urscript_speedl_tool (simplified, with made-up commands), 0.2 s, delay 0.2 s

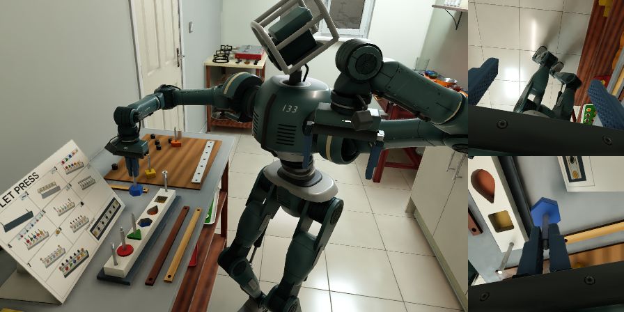R -335 592 983, 0 100 -1, -98 1 22, 9. L 212 316 564, 0 100 0, -96 0 29, 110. Base. Camera 740, 1 47 88, 100 -3 0

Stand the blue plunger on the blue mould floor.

right: speedl(in_tool([0.187, -0.135, -0.006, 0.02, 0.03, -0.05]), a=5)
right: rq_move(255)
left: speedl(in_tool([0.000, 0.000, 0.000, 0.00, 0.00, 0.00]), a=5)
left: rq_move(0)
set_base([0.000, 0.000, 0.00])
